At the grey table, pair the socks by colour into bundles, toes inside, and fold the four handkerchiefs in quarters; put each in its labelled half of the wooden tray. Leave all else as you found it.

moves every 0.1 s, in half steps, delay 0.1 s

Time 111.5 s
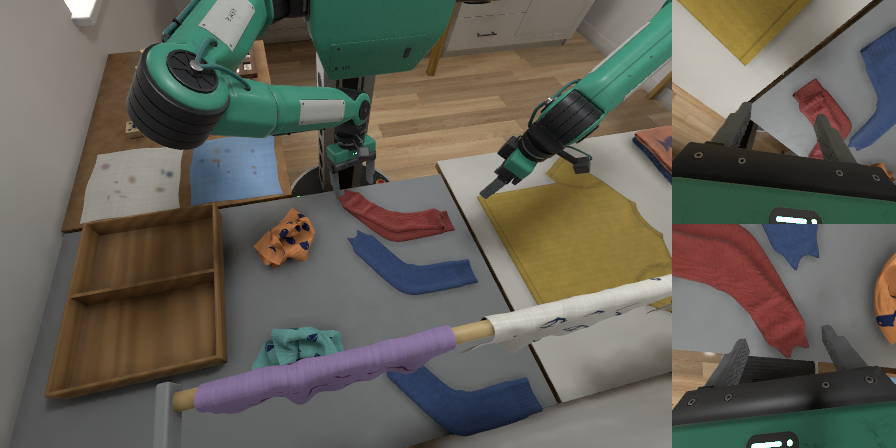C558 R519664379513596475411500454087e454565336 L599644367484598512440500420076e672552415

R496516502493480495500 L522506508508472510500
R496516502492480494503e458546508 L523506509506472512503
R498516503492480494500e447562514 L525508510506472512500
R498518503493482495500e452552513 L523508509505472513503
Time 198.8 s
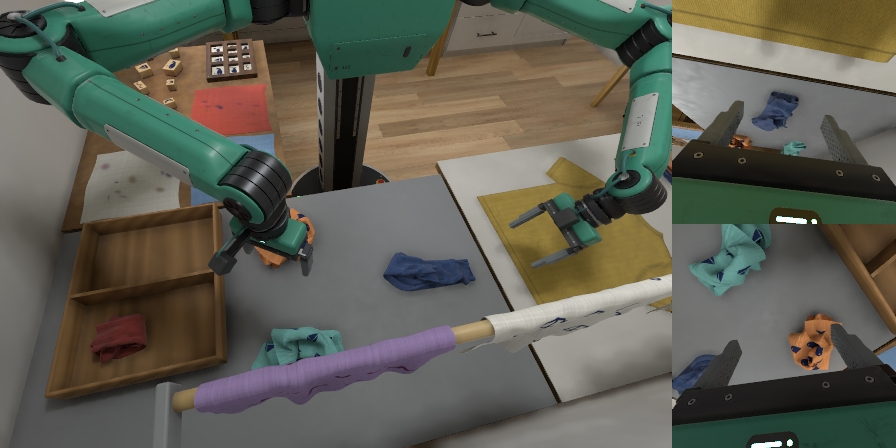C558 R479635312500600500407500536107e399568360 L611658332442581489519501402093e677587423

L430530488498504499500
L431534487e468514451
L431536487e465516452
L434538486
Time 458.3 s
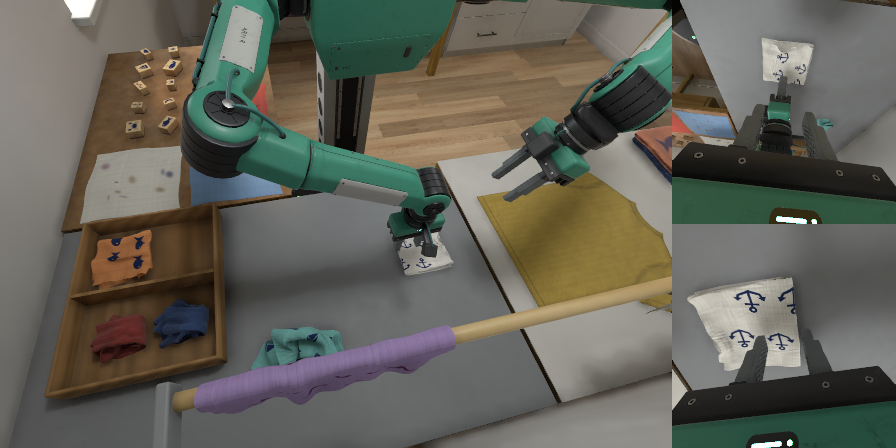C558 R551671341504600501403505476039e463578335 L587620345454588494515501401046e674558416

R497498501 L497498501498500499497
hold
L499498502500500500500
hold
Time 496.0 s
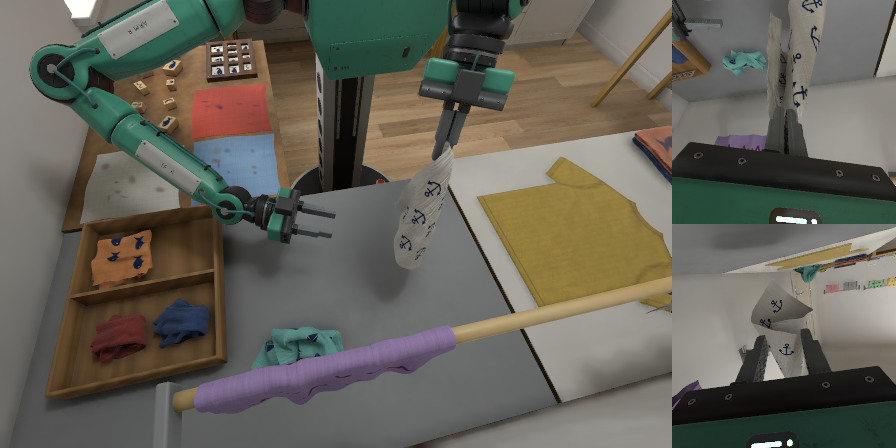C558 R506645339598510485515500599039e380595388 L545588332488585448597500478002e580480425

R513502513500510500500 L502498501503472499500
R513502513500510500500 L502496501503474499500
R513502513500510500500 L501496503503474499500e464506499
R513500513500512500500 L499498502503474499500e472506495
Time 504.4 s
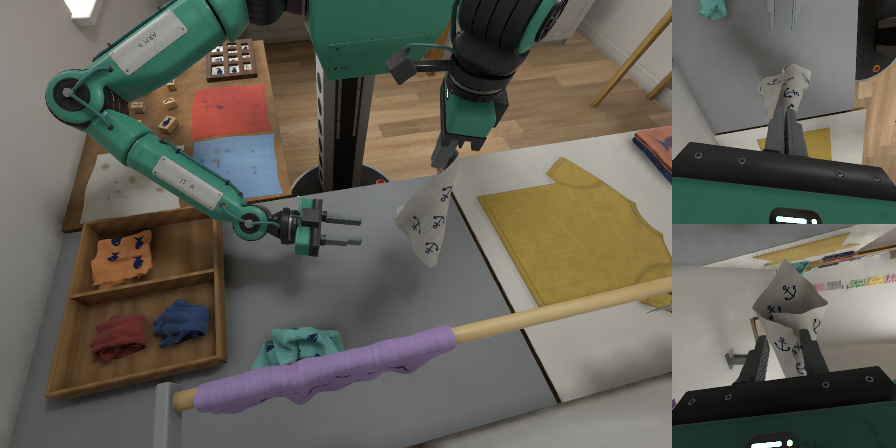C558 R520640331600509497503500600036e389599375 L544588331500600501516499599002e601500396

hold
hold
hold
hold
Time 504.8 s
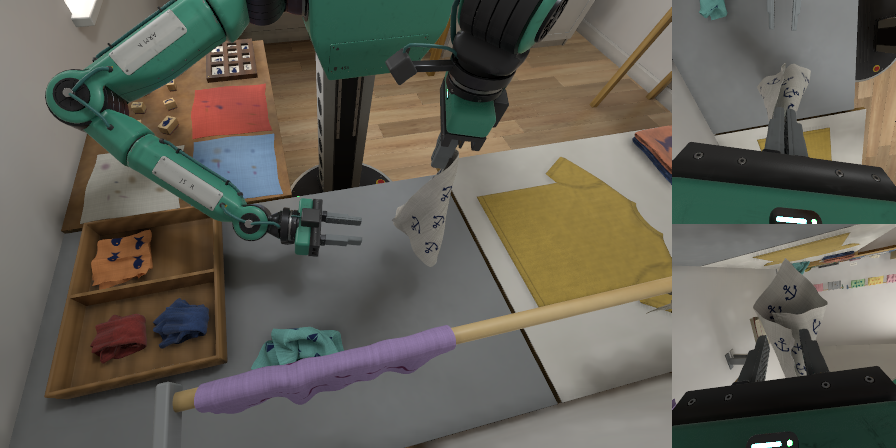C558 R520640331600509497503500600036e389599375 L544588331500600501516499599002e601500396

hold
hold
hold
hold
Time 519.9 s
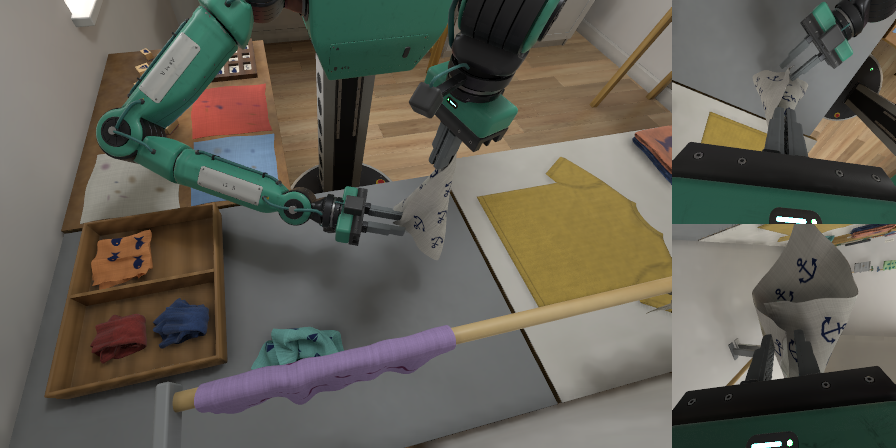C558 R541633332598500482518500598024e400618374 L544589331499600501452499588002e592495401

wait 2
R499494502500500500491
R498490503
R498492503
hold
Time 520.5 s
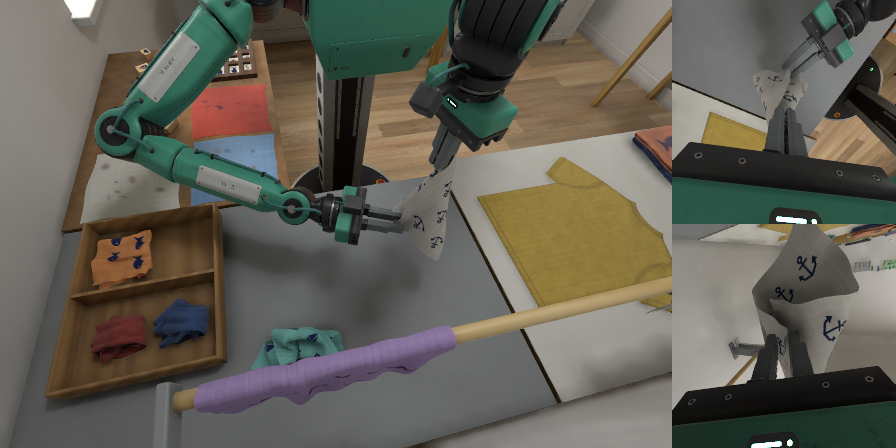C558 R540632332598500482518500598015e400617374 L544589331499600501452499588002e592495401

R502498504
R502498504
hold
hold
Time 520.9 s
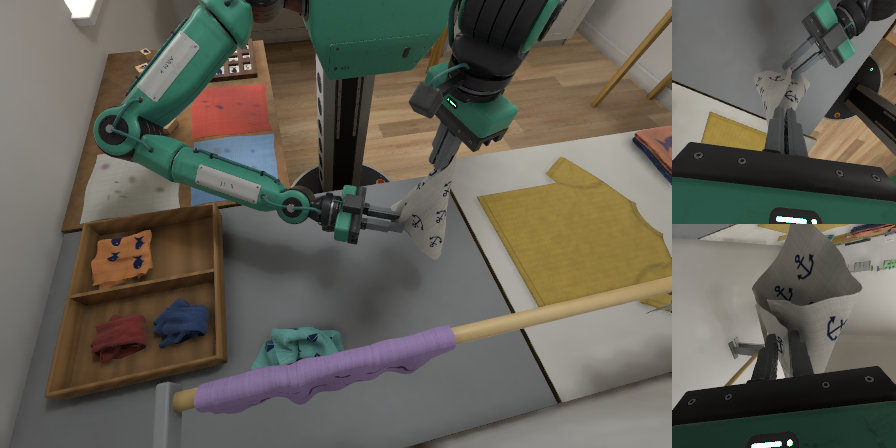C558 R540632332598500482518500598015e400617374 L544589331499600501452499588002e592495401

R501498503500500500492
hold
hold
hold
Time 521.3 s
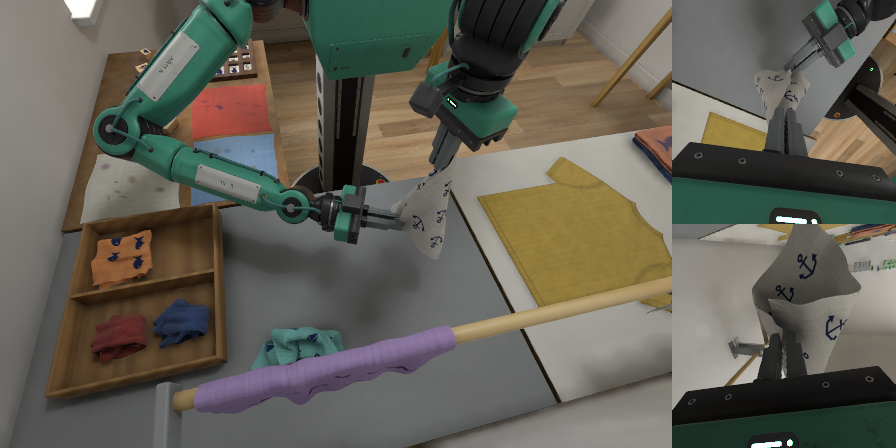C558 R540632332598500482518500598005e400617374 L544589331499600501452499588002e592495401

R503498502500500500495
hold
hold
R501498503
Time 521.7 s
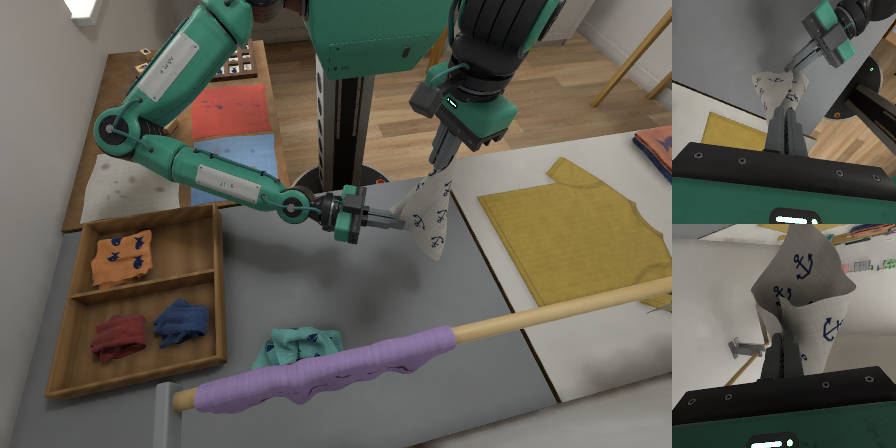C558 R540632332598500482518499598002e400617374 L544589331499600501452499588002e592495401

hold
hold
hold
hold
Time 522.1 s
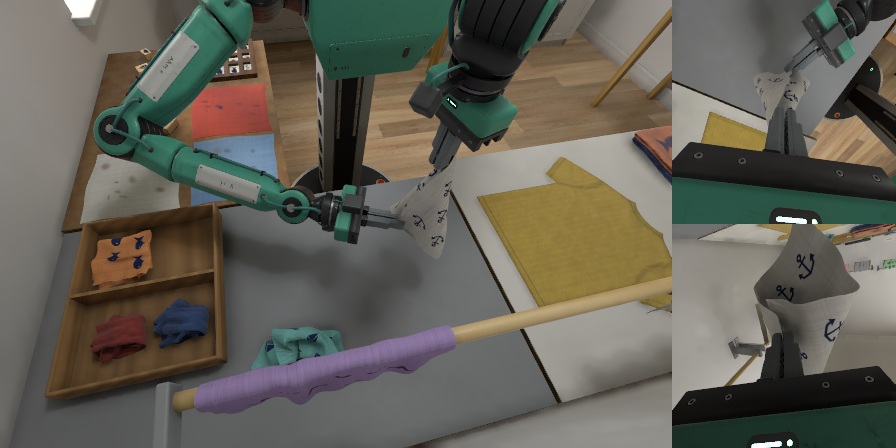C558 R540632332598500482518499598002e400617374 L544589331499600501452499587002e592495401

hold
hold
hold
R487496498499498504500e490466486 L503498502500516500500
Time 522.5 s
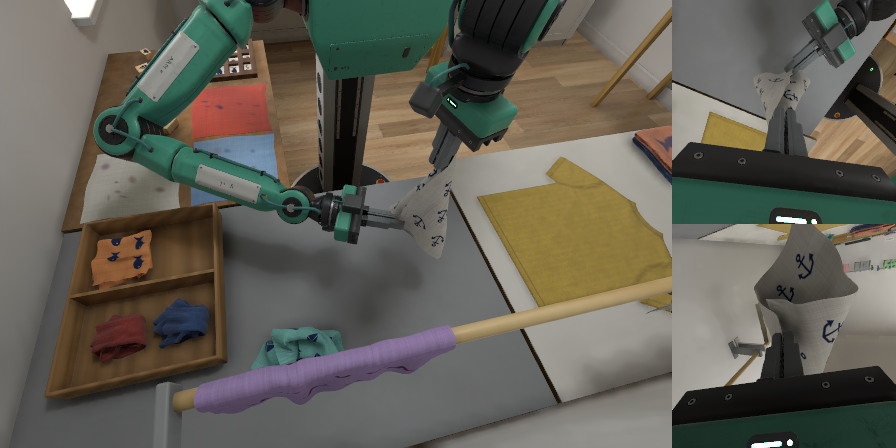C558 R540632332598500482518499598002e400617374 L544589331499600501452499588002e592495401

R473494494502494508500e482440480 L505500503500530500500
R470494491500494510500e481434482 L505502503499534502500
R470494494500494510500e483438486 L505502503499536502500
R472492495503494509500 L505500503500536500500
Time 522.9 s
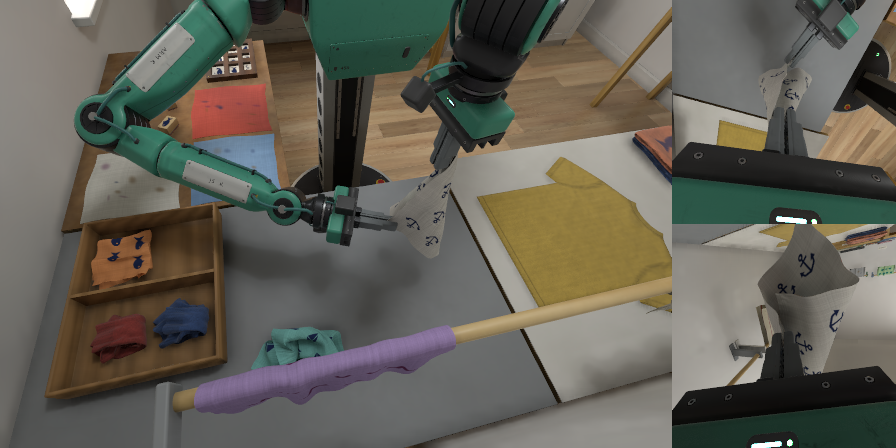C558 R535631330599505485515500599002e396607371 L544589331499600501468499595002e595496399

R473492494503494509500 L505500503500534500500
R475492495500494510500 L507502505499534502500
R476492496500494510500 L507502505499536502500e531522483
R479492495500492510500 L507502505500536500500e539530476
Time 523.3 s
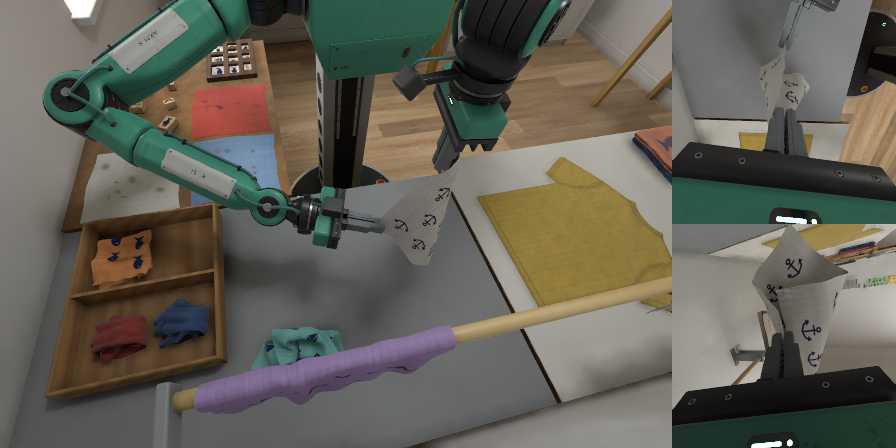C558 R529630328599512489511500599002e393595370 L545590332499600501495499600002e600498398

R480492494500494510500 L509504504500536500500e534528479
R483492496502494511500 L509504504500536500500
R486492500501494513500 L508504506500534500500
R487490501499494512500 L507504505499534502500
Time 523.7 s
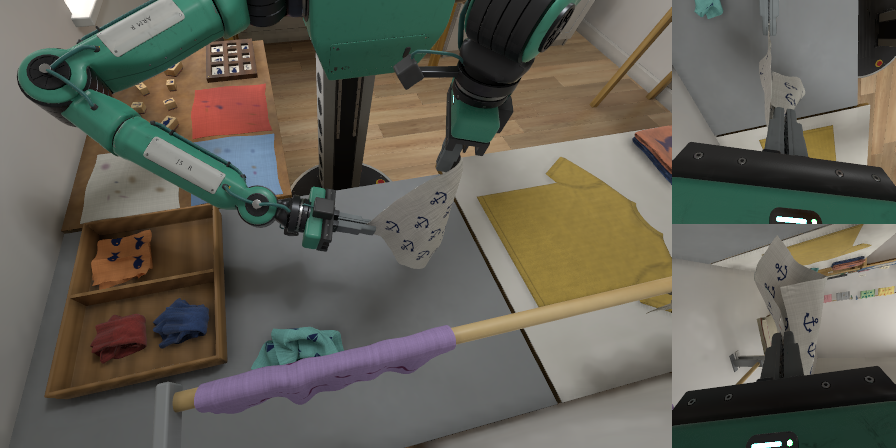C558 R525629327598520494506499600002e392585368 L547591332500600501523499597002e607503394

R490490500500494510500 L509504504497534501500
R493490500502494511500 L509504504498536499500
R494490501501494513500 L509504504500536500500
R494490501498494513500 L511506505500534500500
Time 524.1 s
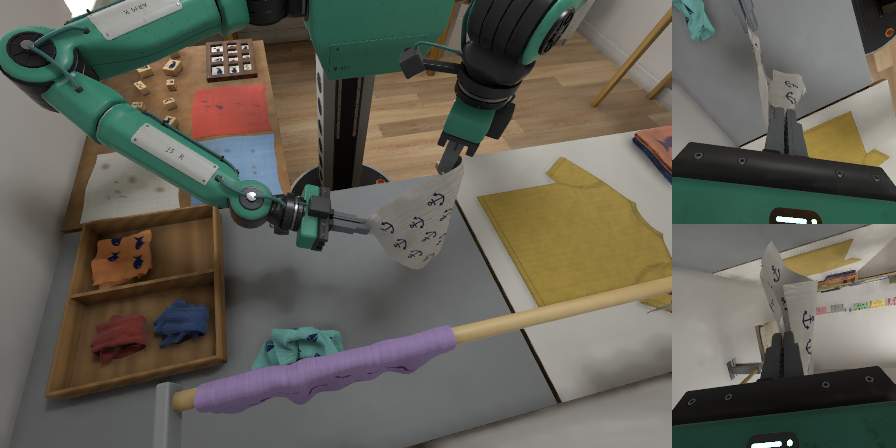C558 R522627326596528499501499600002e392576367 L548592332500600500548500588002e611506393

R496490499499494512500 L513506506498534499500
R496488502501494513500 L513506506497536498500
R496488502500494514500e516452487 L514506505497536498500
R496488502498494513500e515452489 L514506505497534498500
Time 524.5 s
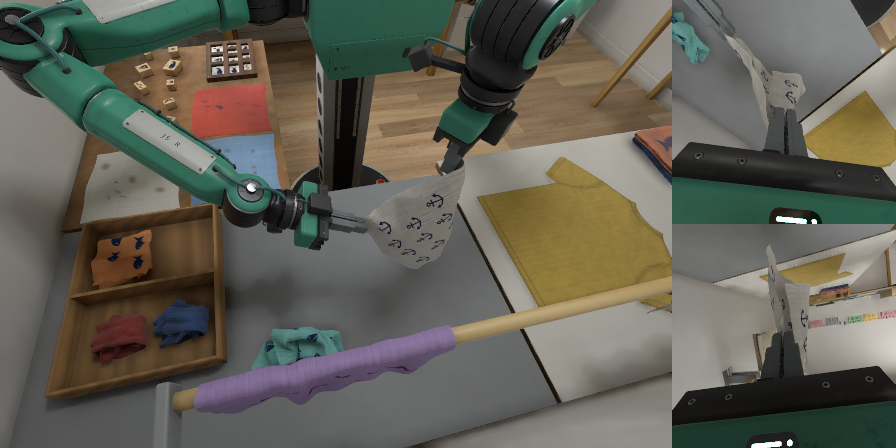C558 R520625326593537503497500600002e393567365 L550594333501600499570500571002e615509392

R497488501499494512500 L515506506497534498500
R496488499501496513500 L514508507496534499500
R494488501500496514500e513464495 L514508507496534499500
R498486503498494513500e513470495 L515508506494534498500
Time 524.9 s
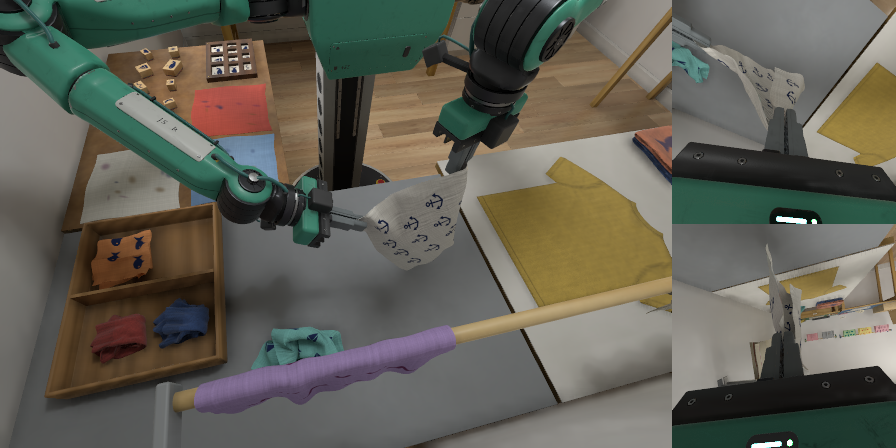C558 R519623325588546506493499600002e396558364 L553596334502600496587500550002e620510392

R499486502498494513500e515474493 L515508506494536498500
R499488502499496516500e515472493 L515508506494536498500
R499488502500496514500 L514508505496534499500
R499488502498496513500 L514508505496534499500
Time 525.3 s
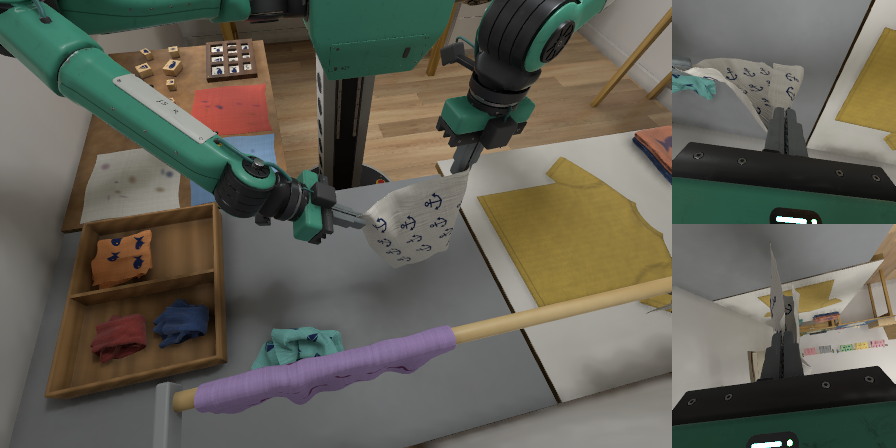C558 R518621325583555509490500599002e399551363 L556598334502600492596500528002e625513393

R499490502498496513500e517476492 L514508505496534499500
R501490503498494513500e515480493 L513508506494534501500
R502488501498496513500e517480492 L513508506494536501500
R502490504500496514500e517478492 L513508506494536501500
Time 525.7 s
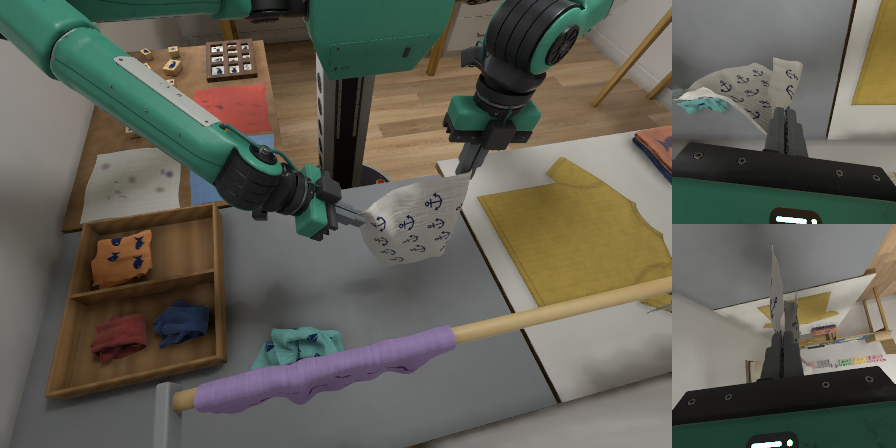C558 R517619325576564511486500599002e402545363 L559600335499599488600500498002e630516394

R502490504497496515500e517480492 L511506505494534501500
R501490503497496515500e517480492 L512508504496534502500
R501490503498498513500e520480492 L509508504496534502500
R502492501498498513500e520482492 L509508504496534502500
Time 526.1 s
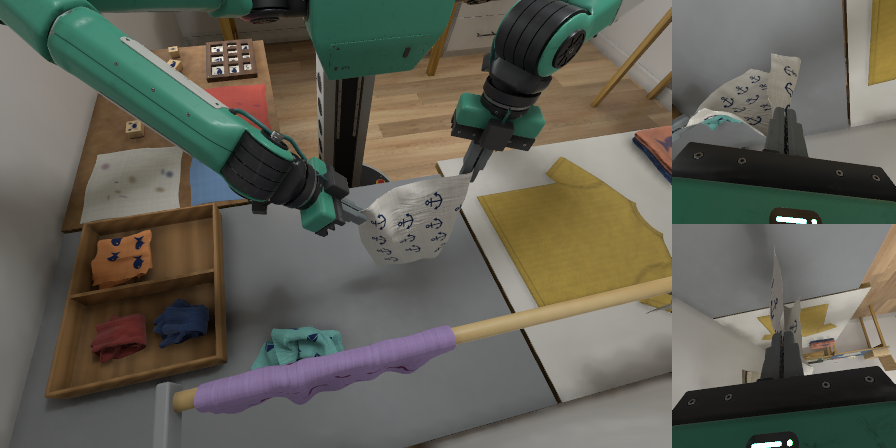C558 R518617325569571511484500599002e405540362 L561602336496599485597500474002e636520395

R503490502498496513500e520484492 L511508505496534502500
R502490504498496513500e520486492 L511508505495534504500
R502490504497496515500e520486492 L511508505495536504500
R501490503497498515500e520486492 L509508504495536504500
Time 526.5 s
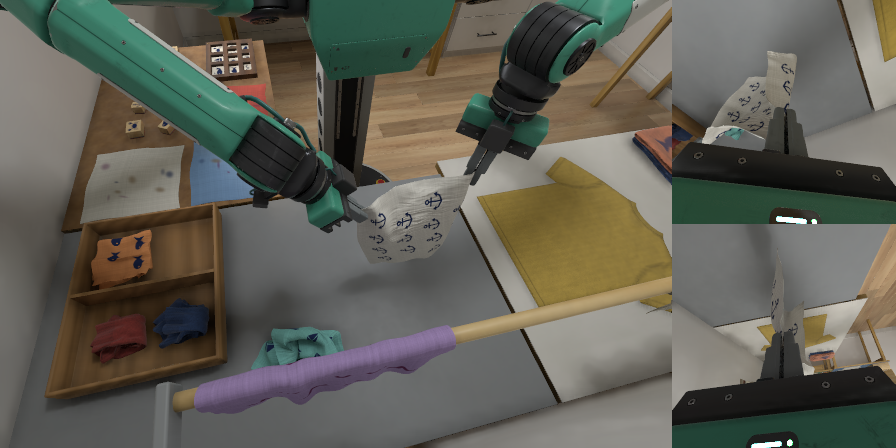C558 R518615325560579512481500598002e409536361 L563605336489598484585501447002e642525396

R502490501498498513500e520486492 L509508504495534504500
R501492503498498513500e521488490 L508508506497534505500
R501492503497498515500e520488492 L509508504498534503500
R501492503495498514500e520490492 L509508504498534503500
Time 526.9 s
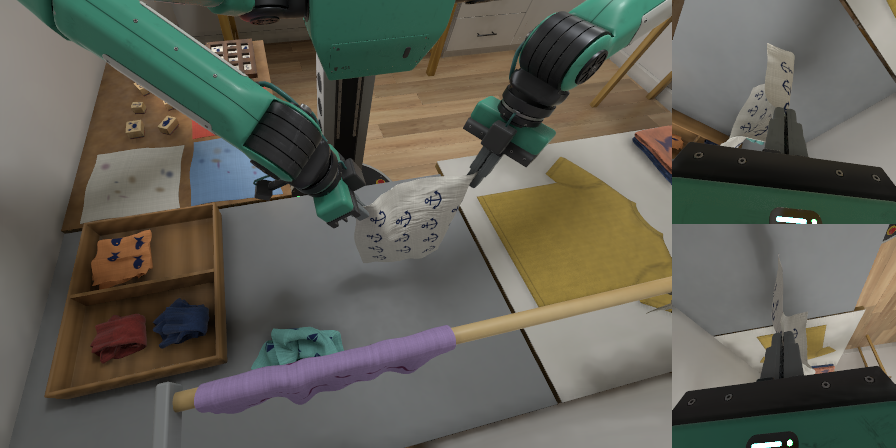C558 R518614325551585511480499598002e412532360 L565607337482597485567501426002e648531397

R499492502495496514500e520490492 L507508505497536505500
R499490502498496513500e521490490 L507508505497536505500
R502492501498498513500e521492490 L508510503497534505500
R502492504497498515500e521492490 L508510503498534506500
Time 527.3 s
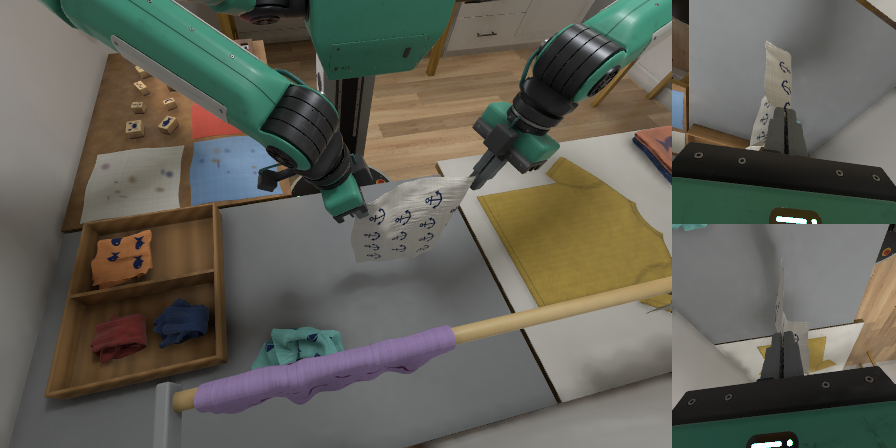C558 R517612325543590510478500597002e416529359 L566609337476596488547501412002e653537398

R501492503498500513500e521494490 L507508505498532506500
R501494503497500508500e512498494 L505504503498520503500
R501498503e506502495 L501500503
hold
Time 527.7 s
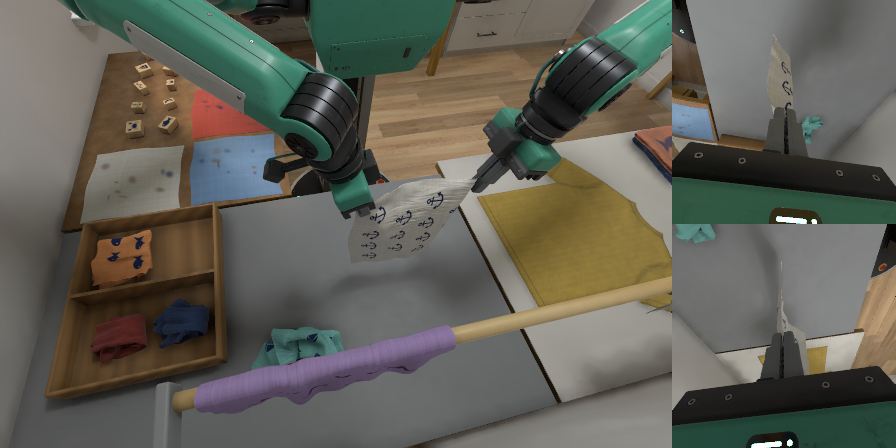C558 R518611325533594508477500597002e419527358 L568611337469595493524501403002e656543398

hold
hold
hold
hold
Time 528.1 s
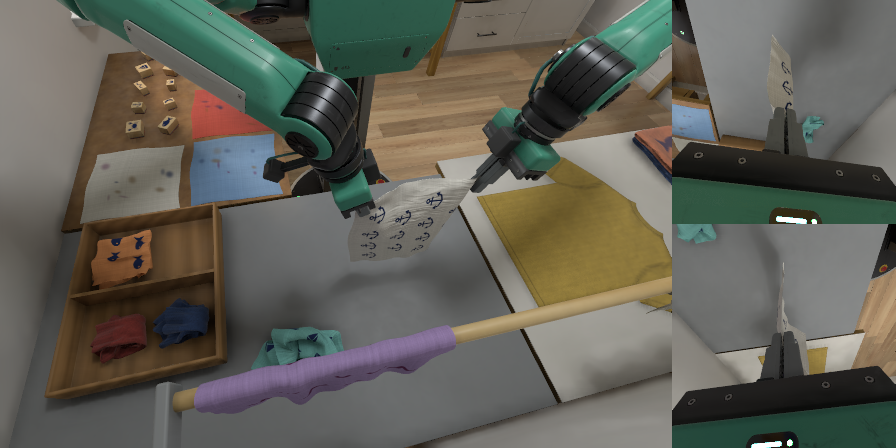C558 R518611325533594508477500597002e419527358 L568611337470595493524500403002e656542398

hold
hold
hold
hold
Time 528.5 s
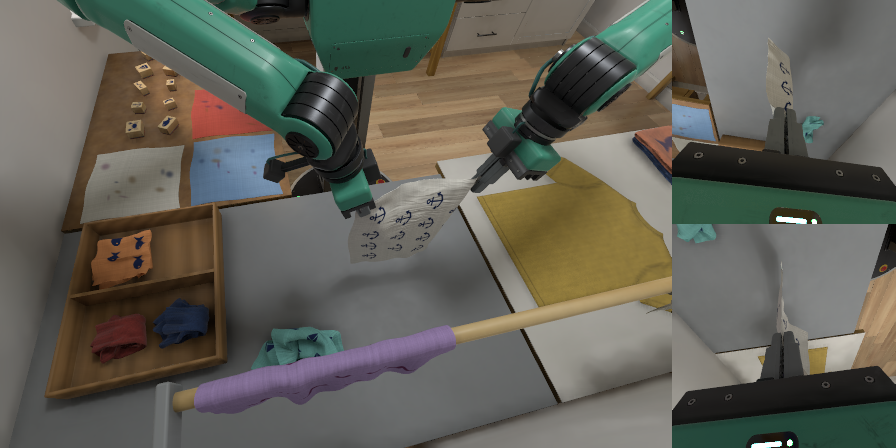C558 R518611325533594508477500597002e419527358 L568611337470595493524500403002e656542398

hold
hold
hold
R488498535501500503500e479514505 L491498535
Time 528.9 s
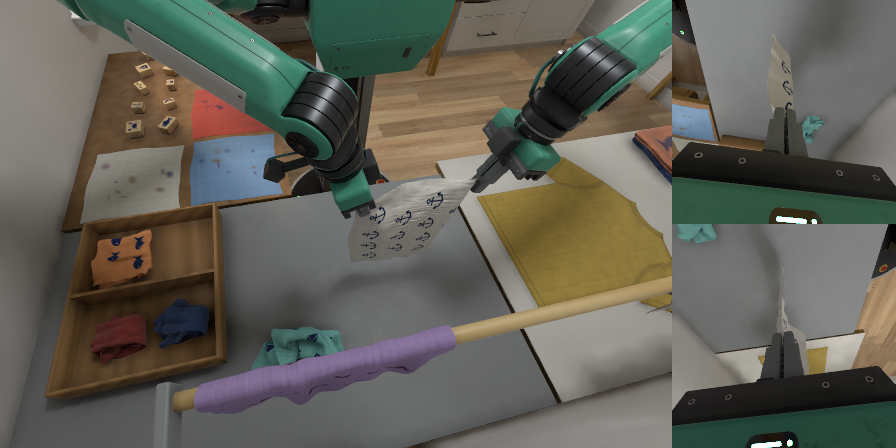C558 R518611325533594508477500597002e419527358 L568611337470595493524500403002e656542398

R476500566499500504500e458530512 L484498566
R472500573e453532516 L480498576
R475500565501498503500e462528513 L481498567
R479502556e469528510 L483502556
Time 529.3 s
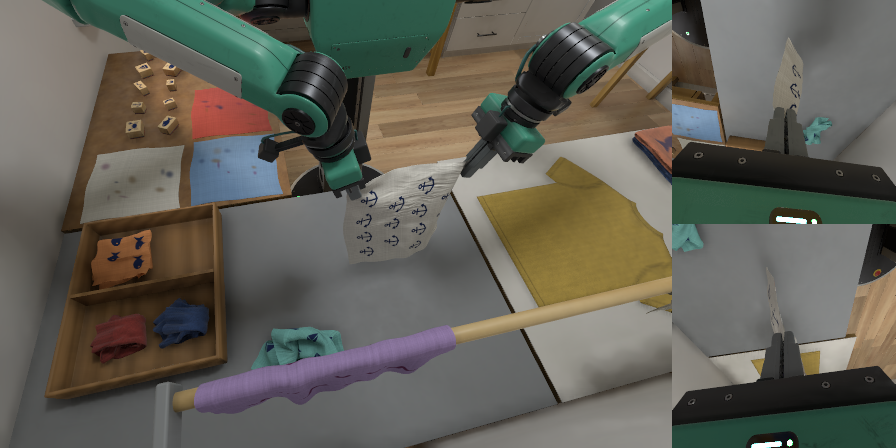C558 R514611334531595507477500597002e411532361 L565611346470595493524500403002e658540401

R482506551501500503500e472522512 L487506551
R483514549e477512513 L486512549
R484518547e480510511 L487518547
R486524539 L490524539
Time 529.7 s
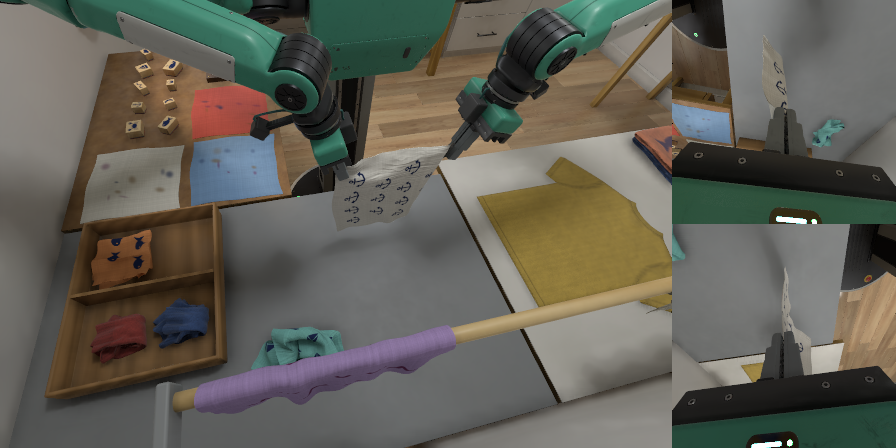C558 R509613347530595507477500597002e404536364 L561613360470595493524500403002e658539403

R489530526e489524498 L491530528
R498532511e494536488 L495532511
R502532497 L501534498
R502534489 L505536489
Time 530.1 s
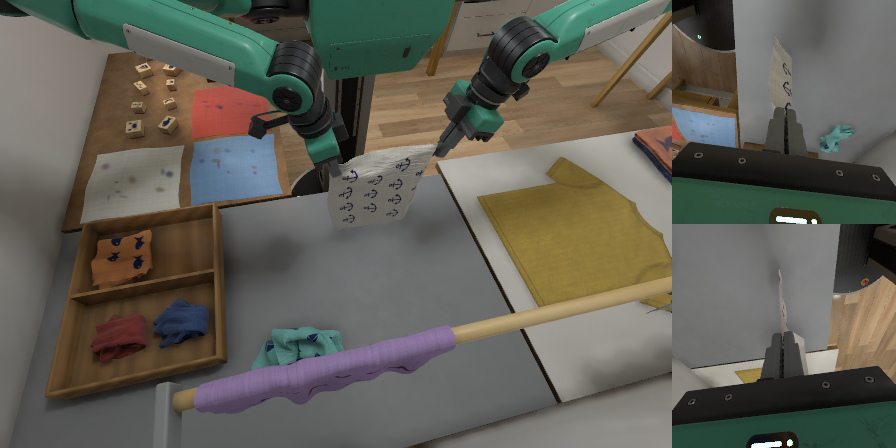C558 R506620353530595507477500597002e402541364 L559619365470595493524500403002e658540401

R503536485 L506536485e493516485
R505536482 L505534482
R505534479 L505534479500500500500
R506534473502500501500 L505536475502500501500
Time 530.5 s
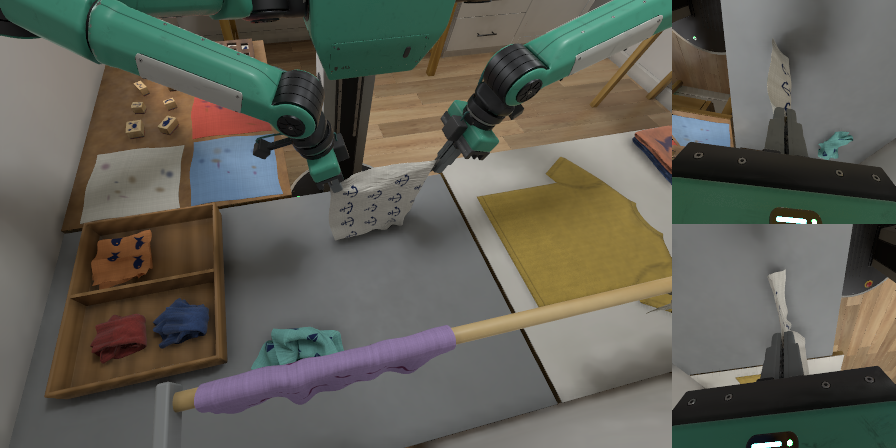C558 R507628349529595508477499597002e404545361 L560628362470595493524501403002e657544398

R507536468504500501500 L507536468504500501500
R508534464504500501500 L509534465504500501500
R507532461504500501500 L509532462506500502500
R510530461506500502500e534514472 L510532461506500502500
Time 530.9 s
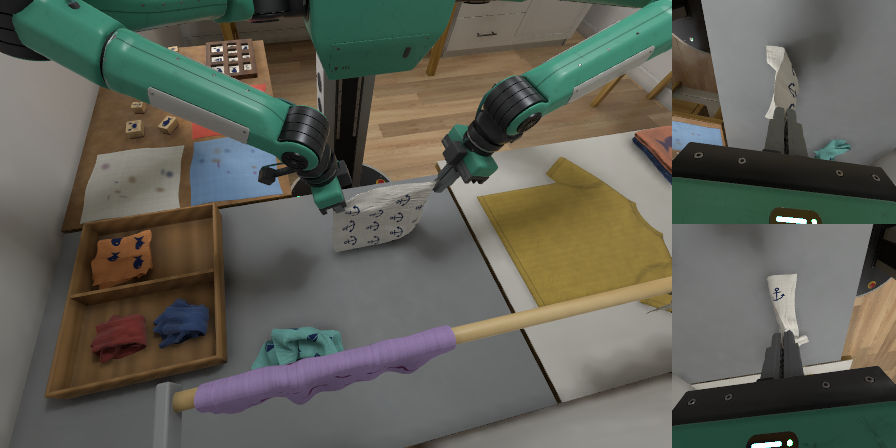C558 R509636341529595510477496597002e408549356 L562636354469595496524504403002e656550395

R509530458506500502500 L511530459506500502500
R509528458506500502500 L511528459506500502500
R508526460506500502500 L508528460506500502500
R509526458506500502500 L509526458506500502500
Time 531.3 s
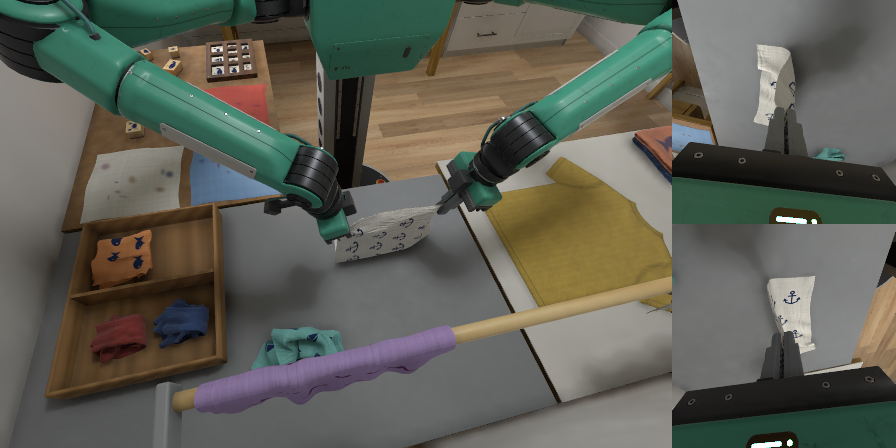C558 R511643332528595516477491597002e414553351 L564643345468595501524509403002e654557391

R509524458509500501500 L509524458508500503500
R509522455509500501500 L511522456509500501500
R509522455508500503500 L512522455509500501500
R511520456506500502500 L511520456508500503500e473528476
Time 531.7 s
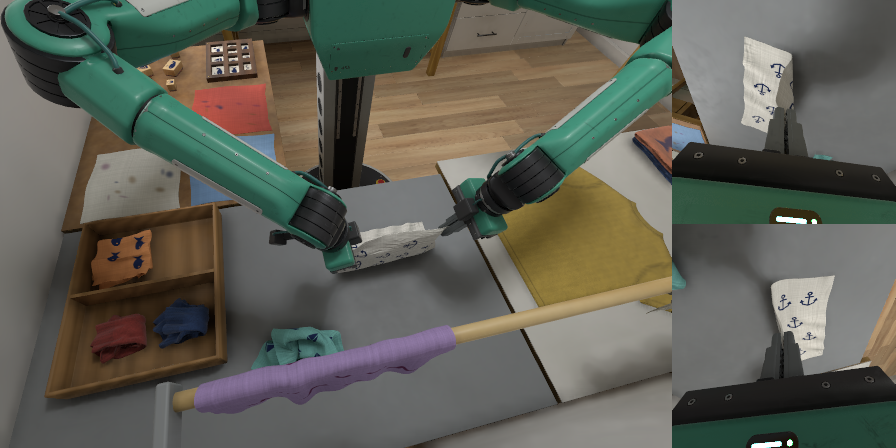C558 R513648323527594521477485596002e421559346 L566648336466594506524515404002e651565387

R511518456506500502500 L509520458506500502500
R508516457 L509516458
R508514460502500501500 L509514458502500501500
R509512458e540514484 L509514458
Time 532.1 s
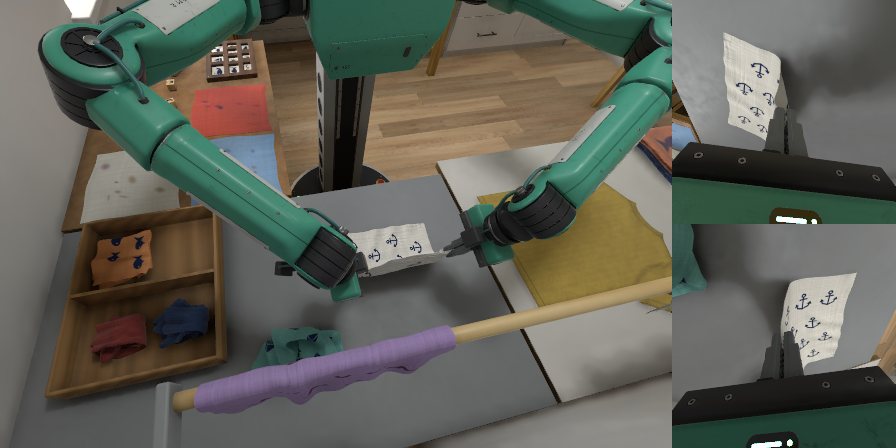C558 R516653313525593526477479595002e429564342 L568653326465593512523521405002e646570383

R509512458e540518484 L511514459
R508506467e530516489 L509508470
R505502482 L504502483498500499500
R499494504494500498500 L499492504494500498500
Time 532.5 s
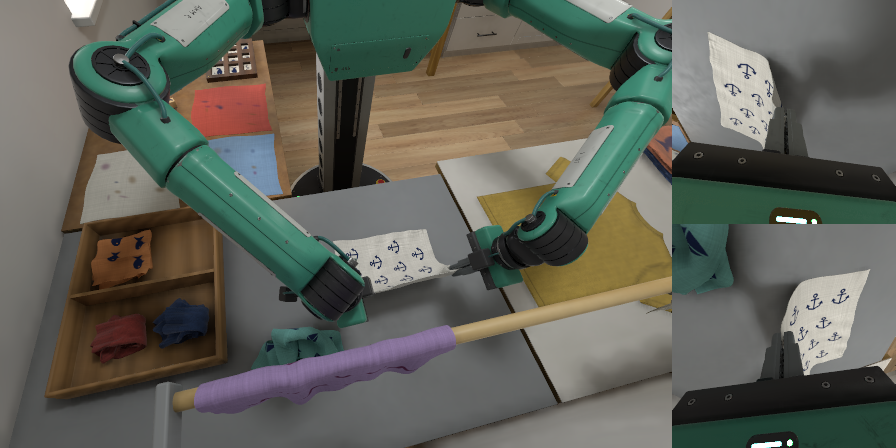C558 R518657303525593527477478595002e435567340 L571656316465593513523522405002e641574380

R495486525489500498500 L495486525489500498500
R491480542487500498500 L492480540487500498500
R490480549485500497500 L492480548485500497500
R490486549483500496500 L492486548483500496500e522466518
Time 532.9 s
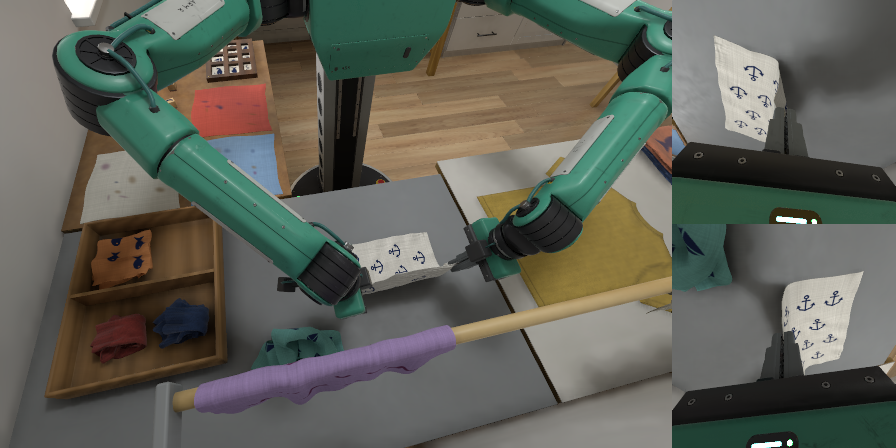C558 R517655306526594520477486596002e430563342 L570654319466594506523515404002e645570383

R491494545483500496500 L491494545483500496500
R491500542481500496500 L491500542482500495500
R491504545481500496500 L491502545481500496500
R493506546479498495500e463510518 L491504545479500495500
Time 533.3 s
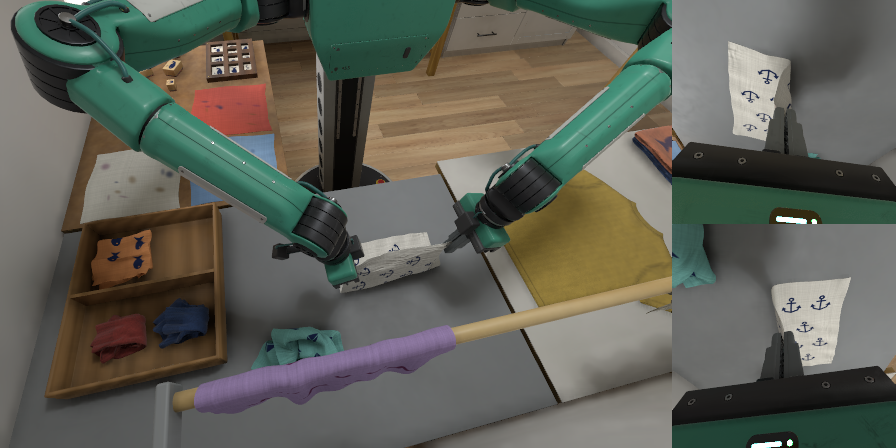C558 R514653316529595507477500597002e421558346 L568653329470595493524501403002e650563387

R492508543479498495500e460524519 L492508543479500495500
R495506528488500496500e479518510 L494506527
hold
L500500500500500500500
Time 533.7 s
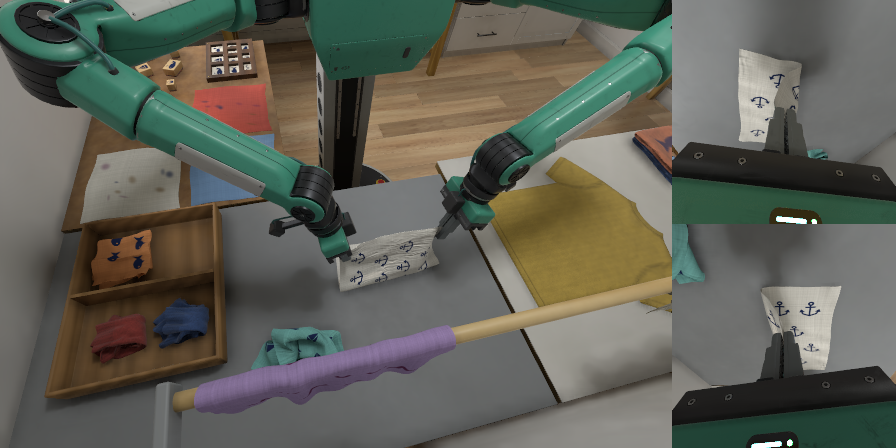C558 R513655324533594494477514596002e414560350 L566655337473594481524487404002e651559389

hold
hold
hold
hold
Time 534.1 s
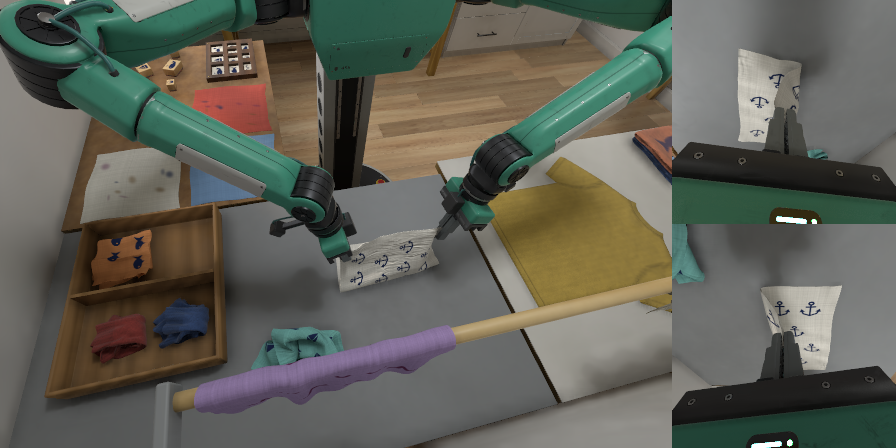C558 R513655324533594495477513596002e414560350 L566655337473594481524487404002e651559388

R499498502
hold
hold
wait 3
R499500504498500499500 L502500504497500501500
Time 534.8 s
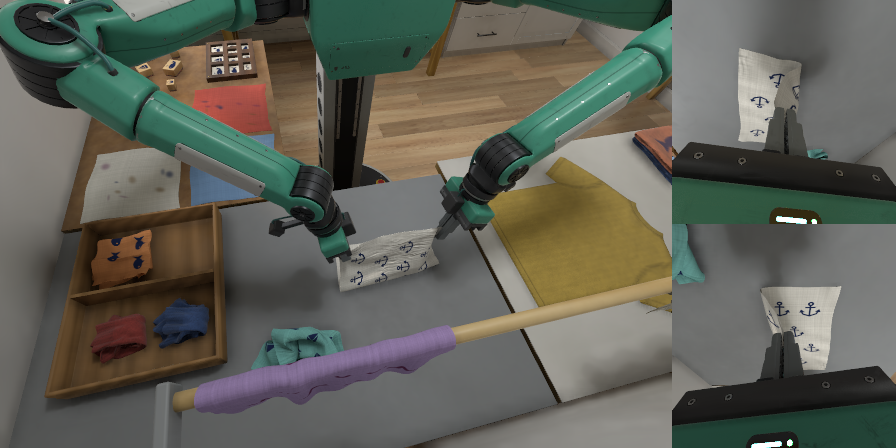C558 R513655324533594495477513596002e414560350 L566655337473594481524487404002e651559388

R499508516489500498500e489520505 L503508514489500498500
R499518526481500496500e479536510 L500518524479500495500
R497522529478500497500e482538509 L500522529477500494500
R498522528479500495500e484534509 L498522528479500495500
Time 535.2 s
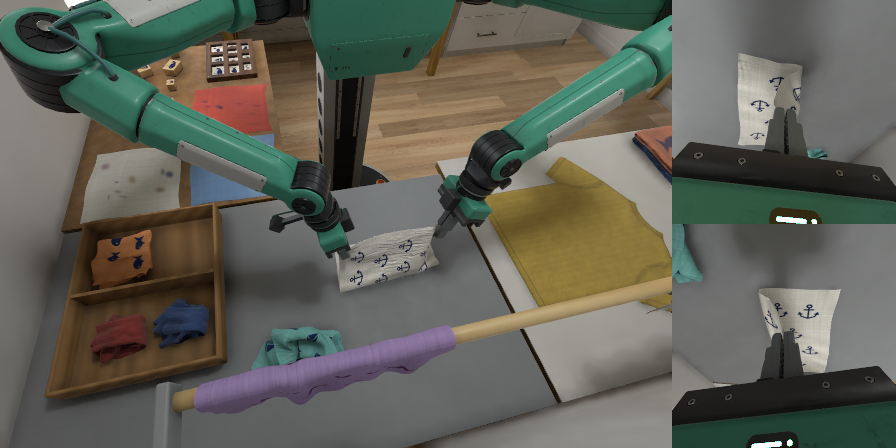C558 R512657326534594490477519596002e411564351 L566656339474593476524482405002e652559389

R499524526482500495500e488532506 L500524524481500496500e506534502
R499526523483500496500 L502524521482500498500
R500526522482500498500 L501526520485500497500
R499528523484500499500 L498526520485500497500
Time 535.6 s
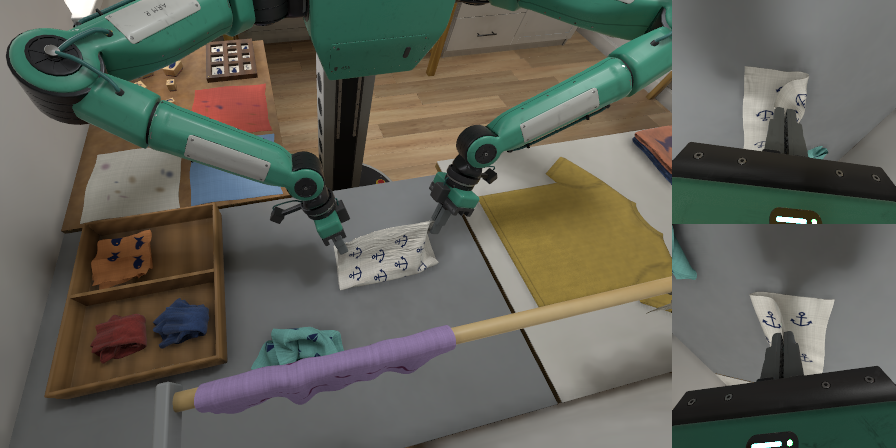C558 R512663332538589475478535591002e408572353 L566663345478589460522465409002e654566390

R498526520485500497500 L499526519485500497500
R499526516488500496500 L500526514487500498500
R501524513491500496500 L499526512489500498500
R500524510492500497500 L499524509491500499500e503542507
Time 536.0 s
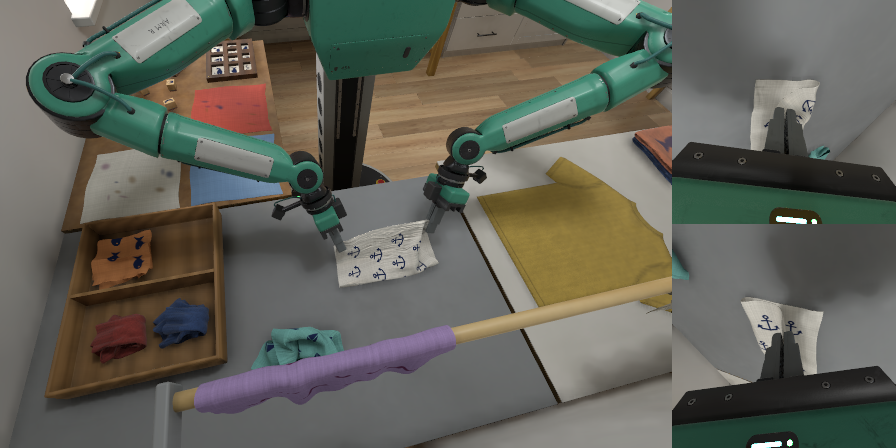C558 R511669336540585465479545587002e406581355 L565669348480585451521455413002e655577391

R498522506493498500500 L498520506e505542511
R499518504 L502518504496498499500e505538511
R501510503 L502512504e501524506
Le499510502
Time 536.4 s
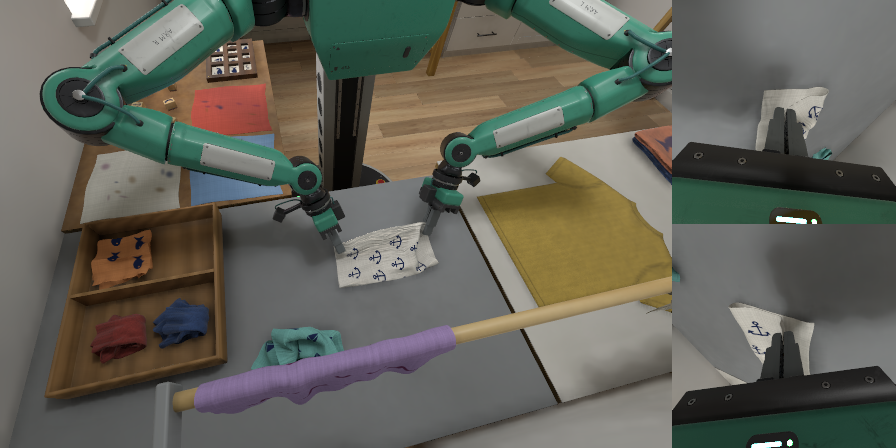C558 R511674337541583462479549584002e405586356 L565674349481583447521451416002e656586393

hold
hold
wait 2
R501500498 L502498501
R502500494 L503500499
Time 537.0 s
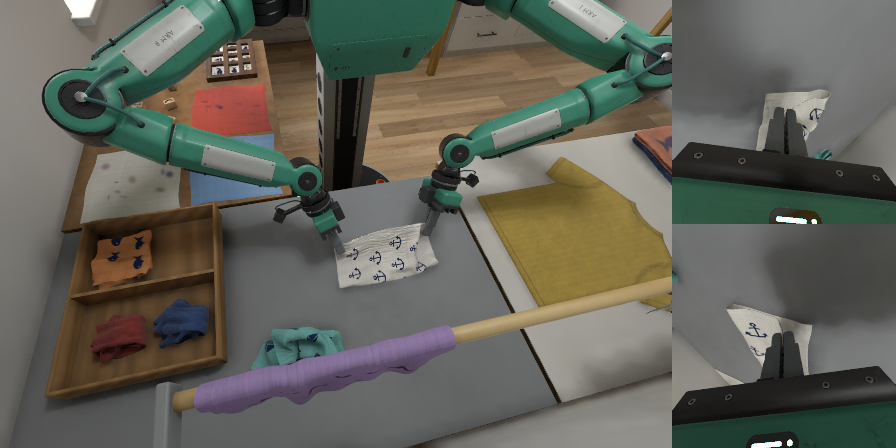C558 R511675337541583462479549584002e405587356 L565675350481582447521450416002e656587393

R501500491 L503500499
R503500492 L503500499
R502500497
hold
